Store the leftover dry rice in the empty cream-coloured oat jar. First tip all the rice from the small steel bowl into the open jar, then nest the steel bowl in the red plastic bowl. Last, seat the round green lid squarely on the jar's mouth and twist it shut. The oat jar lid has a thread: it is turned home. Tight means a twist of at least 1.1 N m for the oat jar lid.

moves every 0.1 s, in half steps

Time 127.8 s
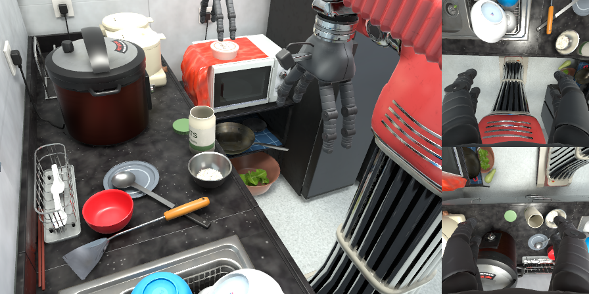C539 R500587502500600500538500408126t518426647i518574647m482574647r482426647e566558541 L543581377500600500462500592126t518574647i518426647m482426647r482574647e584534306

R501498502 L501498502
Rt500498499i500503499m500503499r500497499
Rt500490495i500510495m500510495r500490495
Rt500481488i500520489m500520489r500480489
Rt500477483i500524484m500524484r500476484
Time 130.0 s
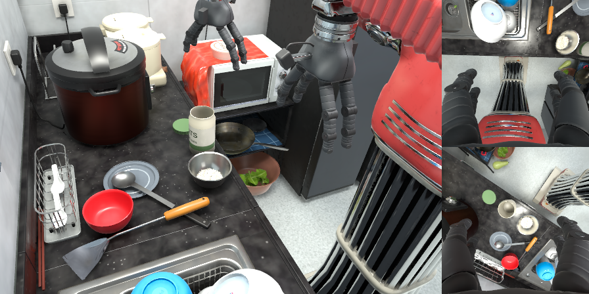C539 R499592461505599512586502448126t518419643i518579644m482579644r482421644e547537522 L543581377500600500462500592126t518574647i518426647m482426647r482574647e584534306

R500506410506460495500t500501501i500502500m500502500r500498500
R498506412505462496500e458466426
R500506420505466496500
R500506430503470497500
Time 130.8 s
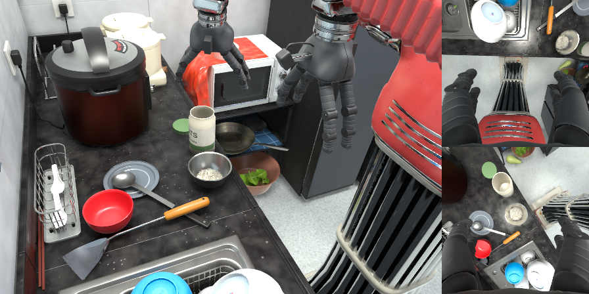C539 R499594436503598520599500483126t518420644i518580644m482580644r482420644e534529498 L543581377500600500462500592126t518574647i518426647m482426647r482574647e584534306

hold
hold
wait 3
R503494503
hold
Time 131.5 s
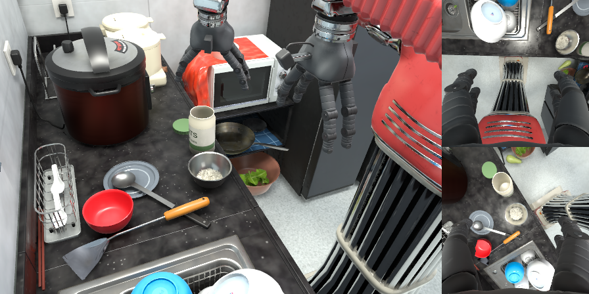C539 R499594437503598520599501483126t518420644i518580644m482580644r482420644e534529498 L543581377500600500462500592126t518574647i518426647m482426647r482574647e584534306

hold
R503498500
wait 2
R503502500e498512501 L501504502e497512500
R503512500e494532502 L501514502e494526499
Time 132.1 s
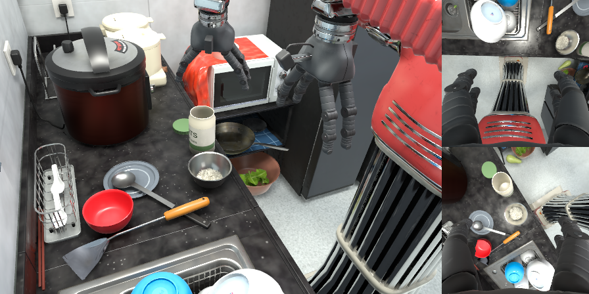C539 R499595437503598520599501483126t518420644i518580644m482580644r482420644e534530498 L543582377500600500462500592126t518574647i518426647m482426647r482574647e584534306

R501524502e491548505 L503524500e493540498
R498534501e491558505 L500532500e493546498
R500542500e490566503 L500542500e493554498
R503548500e488572504 L501548502e490560498
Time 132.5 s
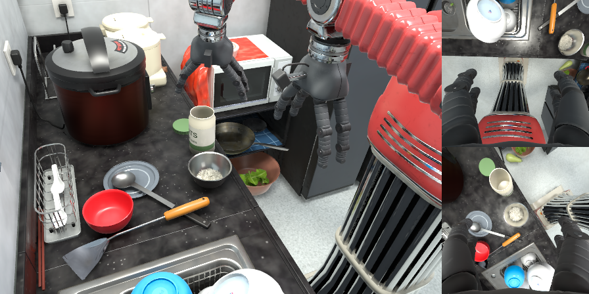C539 R499603436503598520599501483126t518420644i518580644m482580644r482420644e532541499 L543590377500600500462500592126t518574647i518426647m482426647r482574647e582544306

R501550502e488568504 L503550500e492560496
R501544502e491558502 L500544500e493550498
R503540500e491558502 L502542499e493550498
R503538500e491556502 L503540500e493548498
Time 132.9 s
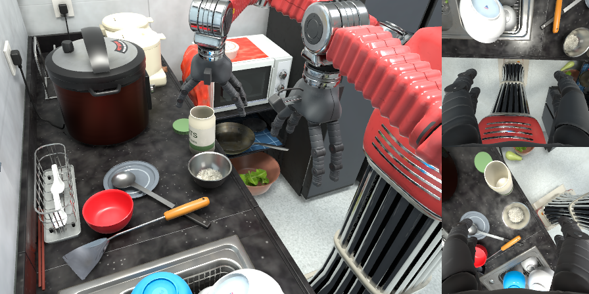C539 R499613436503598520599501483126t518420644i518580644m482580644r482420644e530555500 L543600376500600500462500592126t518574647i518426647m482426647r482574647e581556305

R501534502500498497500e493548501 L501534502e493542498
R501530502e494544499 L501528502e494538499
R502538499500500500500e493552501 L503536500e493546498
R503542500e493558503 L503542500e492550496
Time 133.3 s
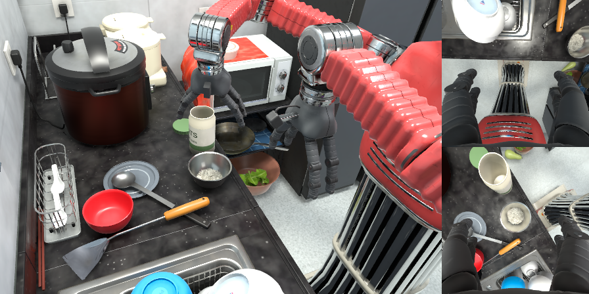C539 R499622436504598520599500484126t518420644i518580644m482580644r482420644e529566500 L543609376500600500462500592126t518574647i518426647m482426647r482574647e579565305

R500534500e494548502 L500534500e493542498
R501536502e494552502 L501536502e492544499
R503540500e491558502 L503540500e490552500
R501544502e491562502 L503542500e490554498
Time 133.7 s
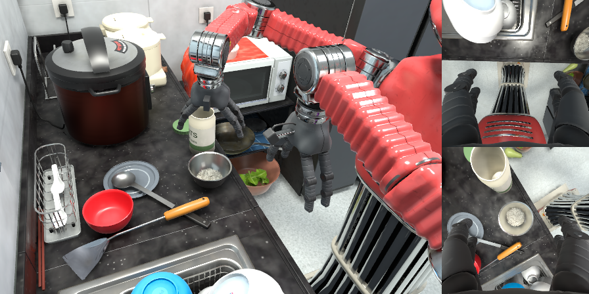C539 R499630437504598520599500484126t518420644i518580644m482580644r482420644e527577501 L543617376500600500462500592126t518574647i518426647m482426647r482574647e577575304

R500544500e491562502 L501544502e489554496
R503542500e491560502 L501544502e490552498
R503542500e491560502 L501542502e490552498
R501544502e490564500 L503542500e487552497
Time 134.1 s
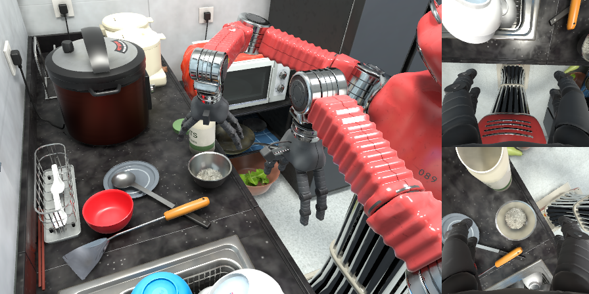C539 R499640436504598520599500484126t518420644i518580644m482580644r482420644e525590501 L543627377500600500462500592126t518574647i518426647m482426647r482574647e575586304

R501544502e488566502 L503544500e486556496
R501534502e490556500 L503536500e489546496
R503534500e490554500 L503534500e489544499
R503532500e490560500 L503534500e487546500
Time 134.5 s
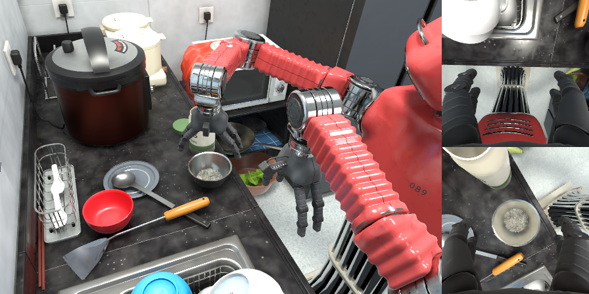C539 R499648437503598520599500484126t518420644i518580644m482580644r482420644e523603501 L543635376499600500462500592126t518574647i518426647m482426647r482574647e573596303

R503530500e489562499 L501530502e486548501
R501518502e490548498 L501518502e490534500
R503506500e494532499 L504506502e493520501
Re496518498
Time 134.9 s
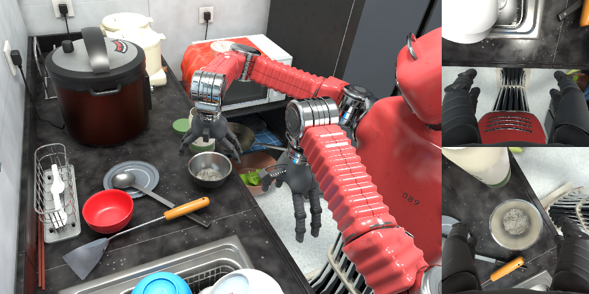C539 R499652437503598520599500484126t518420644i518580644m482580644r482420644e521613501 L543639377499600500462500592126t518574647i518426647m482426647r482574647e571604303

hold
hold
hold
hold
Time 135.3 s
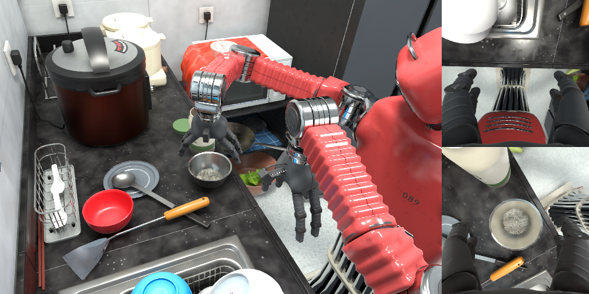C539 R499652437504598520599500484126t518420644i518580644m482580644r482420644e521614501 L543639377500600500462500592126t518574647i518426647m482426647r482574647e571604303

R501508502
R501518502e503496503
R500534500e504492505
R502544499e504494505
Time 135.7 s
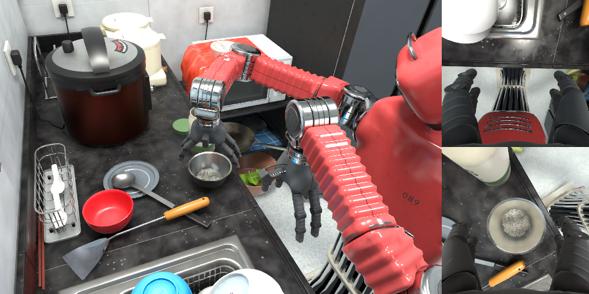C539 R499658436504598520599500484126t518420644i518580644m482580644r482420644e521613502 L543639377500600500462500592126t518574647i518426647m482426647r482574647e571604303

R503552500e503504507
R501548502e502510506
R501538502e501512504
R500522500e500504500
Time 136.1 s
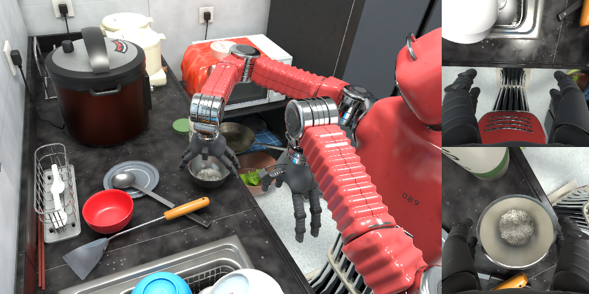C539 R499667436504598520599500484126t518420644i518580644m482580644r482420644e522614502 L543639377500600500462500592126t518574647i518426647m482426647r482574647e571604303

R501510502e500504500
hold
hold
Rt500503502i500494503m500494503r500506503
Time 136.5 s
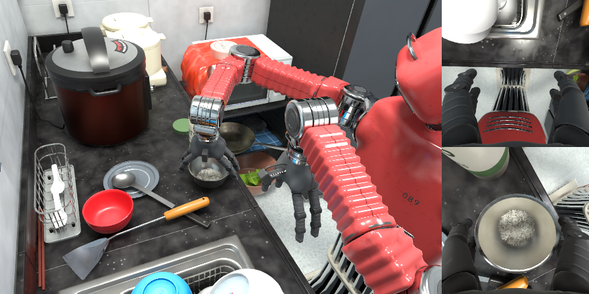C539 R499669437504598520599500484126t518420644i518580644m482580644r482420644e522615503 L543639377500600500462500592126t518574647i518426647m482426647r482574647e571604303

Rt500507503i500491503m500491503r500509503
Rt500510502i500489502m500489502r500511502
Rt500511501i500489500m500499500r500511500
Rt500506500i500489500r500499500
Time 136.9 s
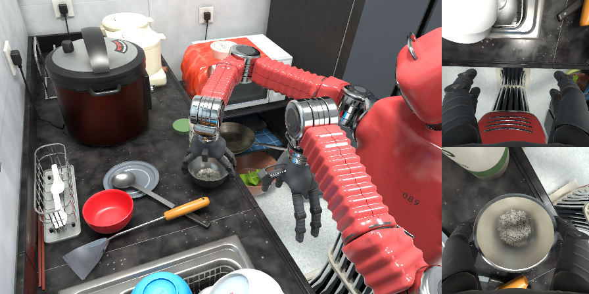C539 R499668437504598520599500484118t518433647i518566646m482573646r482433646e522615503 L543639377500600500462500592126t518574647i518426647m482426647r482574647e571604303

Rt500503500i500493500
Rt500503500i500502500
Rt500504502i500491502m500487504r500518503
Rt500512504i500477503m500474506r500528504
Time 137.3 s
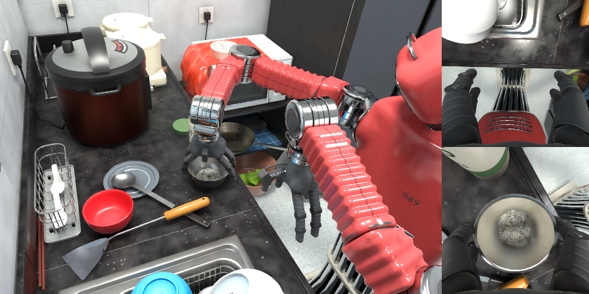C539 R499668437504598520599500484114t518434647i518564646m482571647r482433647e522615503 L543639377500600500462500592126t518574647i518426647m482426647r482574647e571604303

Rt500518504i500464502m500466506r500534503
R503498500t500519504m500471505r500527503
R503494500i500469502m500474505r500525503
R503486500t499517503
R500470500m500476504r500524503
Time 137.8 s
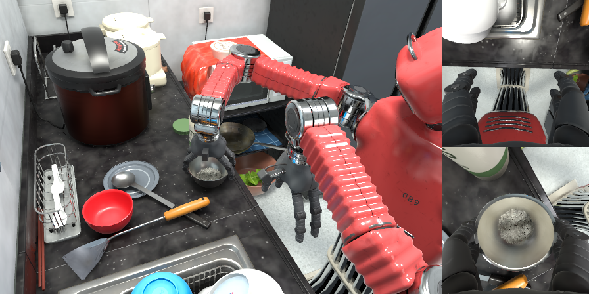C539 R499667437504598520599500484111t519434648i518561647m482566648r482438647e522614503 L543640377500600500462500592126t518574647i518426647m482426647r482574647e571604303

R500454500500498500500
R503436500500494500500e502462496
R503422500500492500500e510438497
R503410500500490500500e516424497
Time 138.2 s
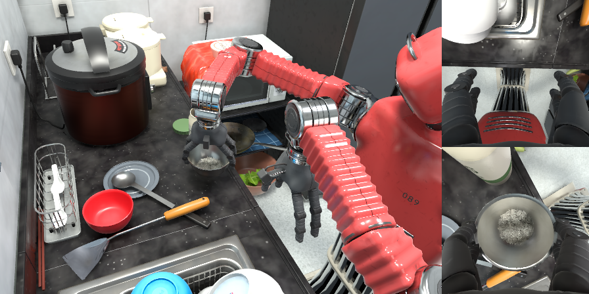C539 R499655436503598520599500487111t519434648i518561647m482565647r482438647e523607502 L543639377500600500462500592126t518574647i518426647m482426647r482574647e571604303

R503406500500488500500e519418492
R503408500500488500500e524418491
R503410500498488501500m501478504e528420490
R503418500498490501500e528430490
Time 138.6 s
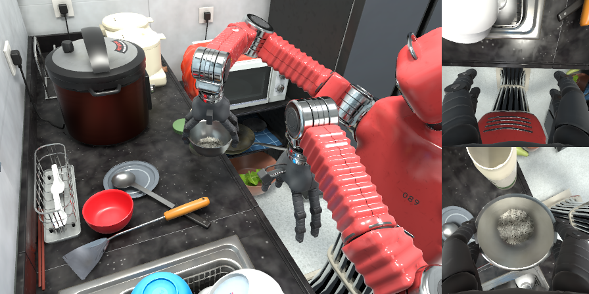C539 R499636436501598520600500496111t519434648i518561647m482565647r482438647e528589501 L543639377500600500462500592126t518574647i518426647m482426647r482574647e571604303

R503434500501492502500e525442490
R501452502501494502500e517462492
R501470502500496500500e509482495
R501484502
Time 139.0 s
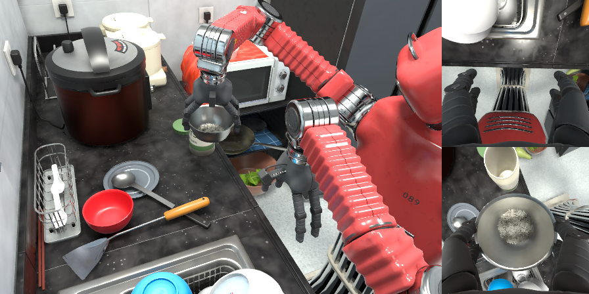C539 R499626437499598520600500501111t519434648i518561647m482566647r482438647e532581499 L543639377500600500462500592126t518574647i518426647m482426647r482574647e571604303

hold
hold
hold
hold
R501496504497498500500t498518503i501469501m501478504r501524503
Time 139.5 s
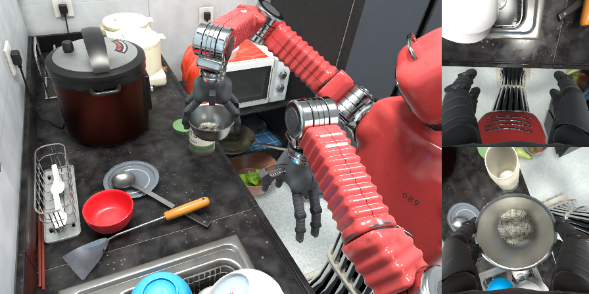C539 R499625437500598520600500501111t519434648i518561647m482566647r482438647e532581499 L543639377500600500462500592126t518574647i518426647m482426647r482574647e571604303

R500496513493498501500i501469501m501478504r501524503
R497494525484496500500i501469501m501478504r501524503
R494494533479492499500i501470501m501479504r501524503
R493492542473490499500i501471502m501479504r501524503
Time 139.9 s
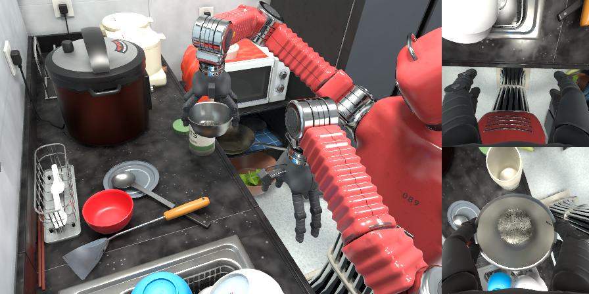C539 R498625441500600510600500505110t519434647i518560646m482565647r482438647e534585506 L543639377500600500462500592126t518574647i518426647m482426647r482574647e571604303

R493492549469488499500i501471502m501479504r501524503
R491492553466488499500i501470502m501479504r501524503
R490492552468488498500i501470502m501479504r501524503
R491492546466490496500i501470502m501479504r501524503
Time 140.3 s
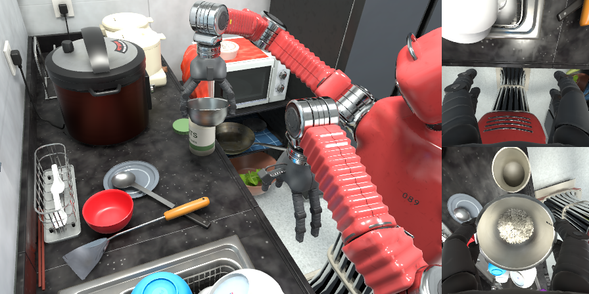C539 R496624451501599486599501513110t519434647i518560646m482565647r482438647e541596520 L543639377500600500462500592126t518574647i518426647m482426647r482574647e571604303

R493494536466492496500i501470502m501479504r501524503
R495496529465494495500i501470502m501479504r501524503
R498498522465496495500i501470502m501479504r501524503
R500500516465500495500i501470502m501479504r501524503
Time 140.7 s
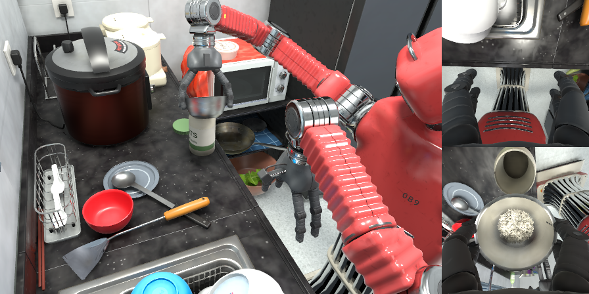C539 R494624456506592461598501518110t519434647i518560646m482565647r482438647e546605528 L543639377500600500462500592126t518574647i518426647m482426647r482574647e571604303

R500500513464500493500i501470502m502479504r501524503
R500502513464500493500i501470502m502480504r502524503
R498504514464500493500i501470502m502480504r502524503
R500504513467500494500i502470502m502480504r502524503
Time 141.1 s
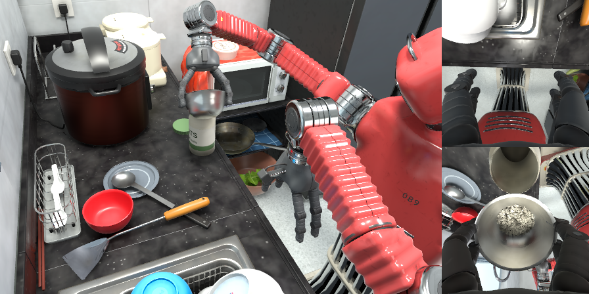C539 R494624458510578438598501518110t519434647i518560646m482566647r482438647e551613533 L543639377500600500462500592126t518574647i518426647m482426647r482574647e571604303

R499502511473500496500i502470502m502480504r502524503
R501500507482500497500i502470502m502480504r502524503
R502500506487500497500i502470502m502480504r502524503
Ri502469502m502480504r502524503
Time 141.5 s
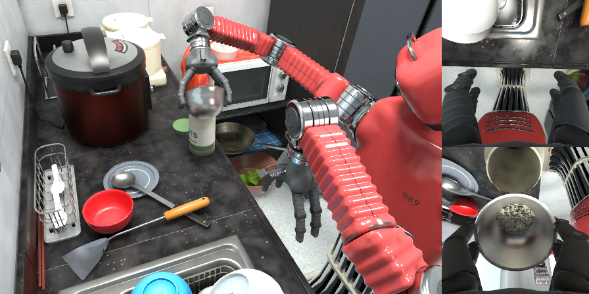C539 R494625460512568427598501517110t519434647i518560646m482566647r482438647e554617536 L543639377500600500462500592126t518574647i518426647m482426647r482574647e571604303

Ri502469502m502480504r502524503
Ri502469502m502480504r502524503
Ri502469502m502480504r502524503
Ri502469502m502480504r502524503
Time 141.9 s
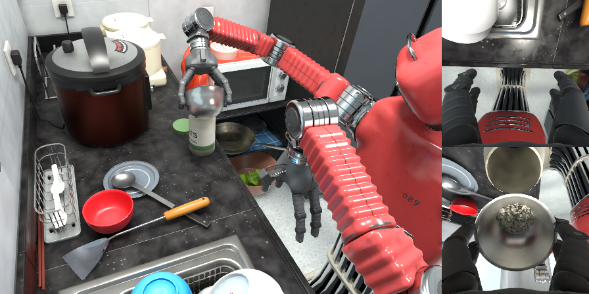C539 R494625460512567427598501517110t519434647i518560646m482566647r482438647e555617536 L543639377500600500462500592126t518574647i518426647m482426647r482574647e571604303

Ri502469502m502480504r502524503
Ri502469502m502480504r502524503
Ri502469502m502480504r502524503
Ri502469502m502480504r502524503
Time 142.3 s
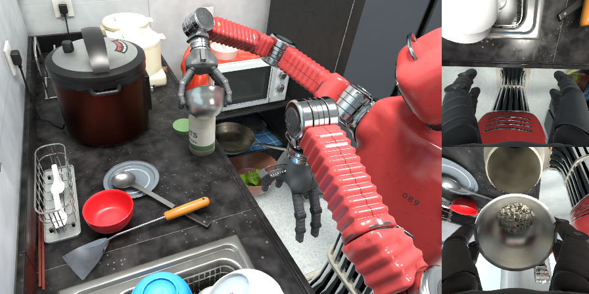C539 R494625460512567427598501517110t519434647i518560646m482566647r482438647e555617536 L543639377500600500462500592126t518574647i518426647m482426647r482574647e571604303

R501496502497500500500i502469502m502480504r502524503
R501498502494500499500i502469502m502481504r502524503
R501502507487500497500i502469502m502481504r502524503
R500502510479500496500i502469502m502481504r502524503
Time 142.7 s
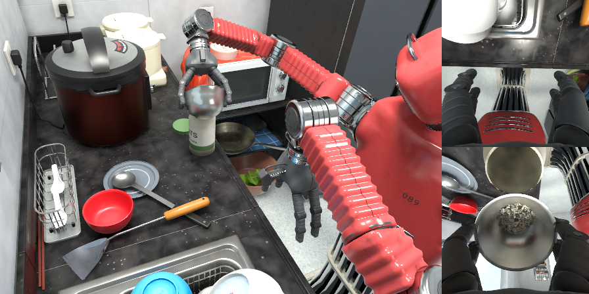C539 R494625460513564424598501517110t519434647i518560646m482566647r482438647e555618536 L543639377500600500462500592126t518574647i518426647m482426647r482574647e571604303

R500504516473500496500i502469502m502481504r502524503
R500506516471500495500i502469502m502481504r502524503
R498506517468500495500i502469502m502481504r502524503
R498504517468500495500i502469502m502481504r502524503
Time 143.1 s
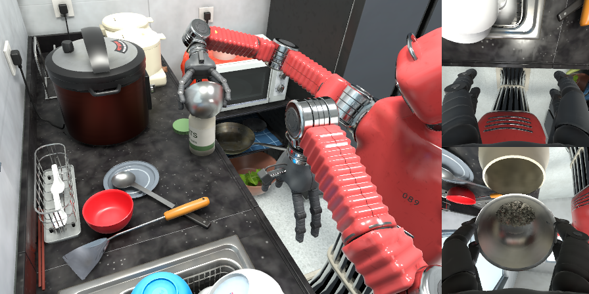C539 R493626463515546412598501517110t519434647i518560646m482566647r482438647e559622538 L543639377500600500462500592126t518574647i518426647m482426647r482574647e571604303

R500504516471500495500i502469502m502481504r502524503
R498504514475500494500t498518503i502469502m502481504r502524503
R499502511481500495500i502469502m502481504r502524503
R500500510485500497500i502469502m502481504r502524503
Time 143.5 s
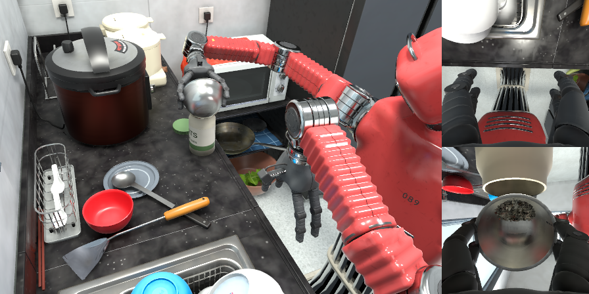C539 R492627466517529406598500517110t518434647i518560646m482566647r482438647e562624539 L543639377500600500462500592126t518574647i518426647m482426647r482574647e571604303

R502498506489500499500i502469502m502481504r502524503
R501498504492500499500i502469502m502481504r502524503
R501498504492500499500i502468502m502481504r502524503
R501496504492500499500i502468502m502481504r502524503
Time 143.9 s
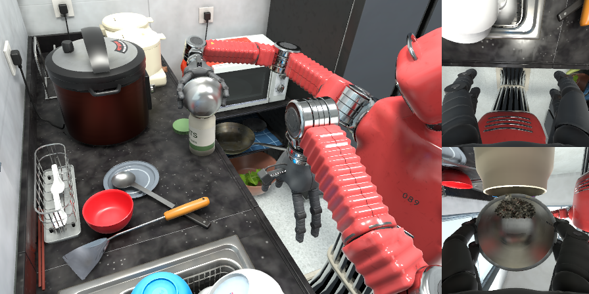C539 R492627467517521404599500517110t518434647i518560646m482566647r482438647e562625540 L543639377500600500462500592126t518574647i518426647m482426647r482574647e571604303

R501496504493500498500i502468502m502481504r502524503
R501496504493500498500i502468502m502481504r502524503
R501498504494500499500i502468502m502481504r502524503
R501498504493500501500i502468502m502481504r502524503
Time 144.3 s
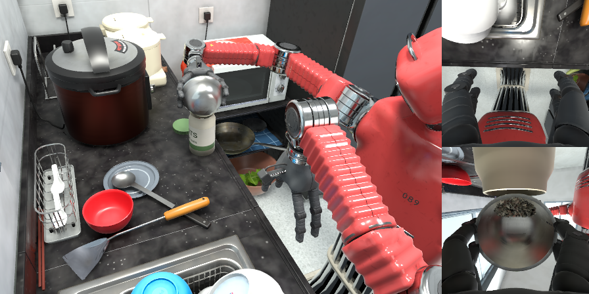C539 R492627467517516403599500517110t518434647i518560646m482566647r482438647e562625540 L543639377500600500462500592126t518574647i518426647m482426647r482574647e571604303

R503496503492500499500i502468502m502482504r502524503
R501496504493500498500i502468502m502482504r502524503
R501496504493500498500i502468502m502482504r502524503
R501498504494500499500i502468502m502482504r502524503
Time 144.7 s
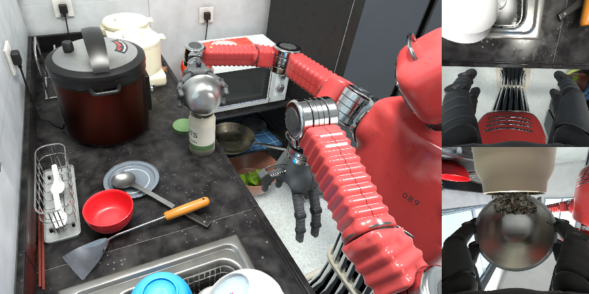C539 R492627468517511402599500517110t518434647i518560646m482566647r482438647e563626540 L543639377500600500462500592126t518574647i518426647m482426647r482574647e571604303

R501498504494500499500i502468502m502482504r502524503
R501496504493500498500i502468502m502482504r502524503
R501496504492500499500i502468502m502482504r502524503
R502496506492500499500i502468502m502482504r502524503
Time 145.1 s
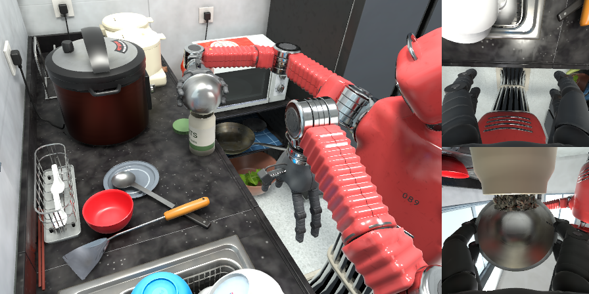C539 R492627469517506402599500517110t518434647i518560646m482566647r482438647e563626540 L543639377500600500462500592126t518574647i518426647m482426647r482574647e571604303

R502498506492500499500i502468502m502482504r502524503
R502498506490500498500i502468502m502482504r502524503
R499498506490500498500i502468502m502482504r502525503
R501498507489500499500i502468502m502482504r502525503
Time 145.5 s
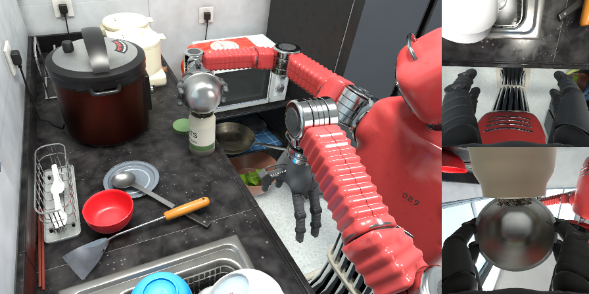C539 R492627470517499401599500517110t518434647i518560646m482566647r482438647e563626540 L543639377500600500462500592126t518574647i518426647m482426647r482574647e571604303

R501498507489500499500i502468502m502482504r502524503
R501498507487500497500i502468502m502482504r502524503
R500500510485500497500i502467502m502482504r502524503
R499500511483500498500i502467502m502482504r502524503
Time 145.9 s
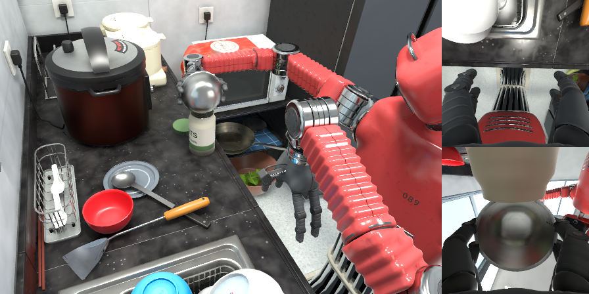C539 R491627472517489402599500517110t518434647i518560647m482566647r482438647e563626540 L543639377500600500462500592126t518574647i518426647m482426647r482574647e571604303

R499498511483500498500i502467502m502482504r502524503
R500500510485500497500i502467502m502482504r502525503
R501498507489500499500i502467502m502482504r502525503
R501498504493500498500i502467502m502482504r502524503
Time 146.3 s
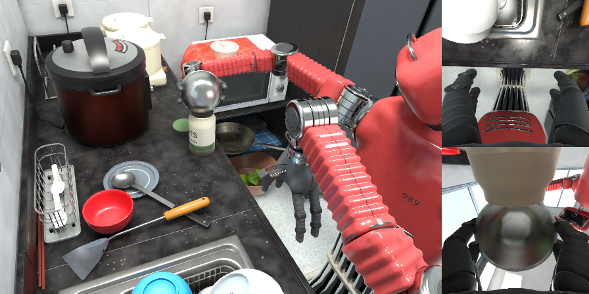C539 R491627474517479404599500517110t518434647i518560647m482566647r482438647e562626540 L543639377500600500462500592126t518574647i518426647m482426647r482574647e571604303

R501498502496500498500i502467502m502482504r502524503
Ri502467502m502482504r502524503
Ri502467502m501482504r502525503
Ri502467502m501482504r502525503
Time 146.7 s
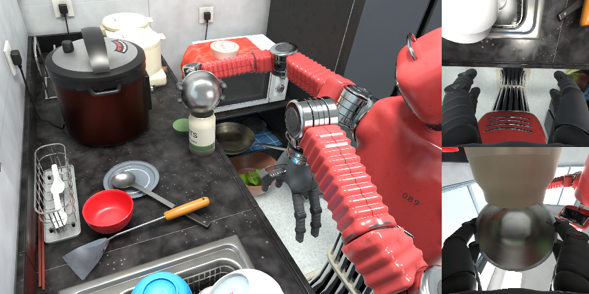C539 R491627474516477404599499517110t518434647i518560647m482566647r482438647e562626539 L543639377500600500462500592126t518574647i518426647m482426647r482574647e571604303

Ri502467502m501482504r502525503
Ri502467502m501482504r502525503
Ri502467502m501482504r502525503
R503494497506500501500i502467502m501482504r502525503
R503490495513500503500i502467502m501482504r502525503
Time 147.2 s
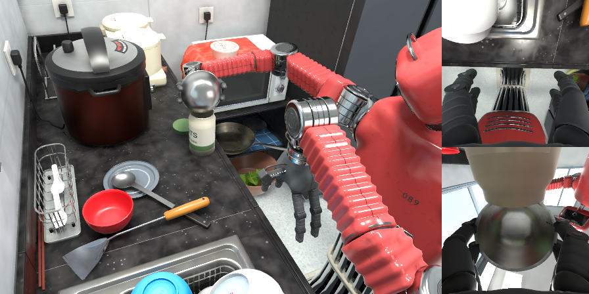C539 R491627474516480403599499517110t518434647i518560647m482566647r482438647e562626540 L543639377500600500462500592126t518574647i518426647m482426647r482574647e571604303

R506484488526500507500i501467502m501482504r502525503
R508478478540498509500i501467502m501482504r502525503
R509470470554500510500i501467502m501482504r502525503
R508466465564500513500i501467502m501482504r501525503
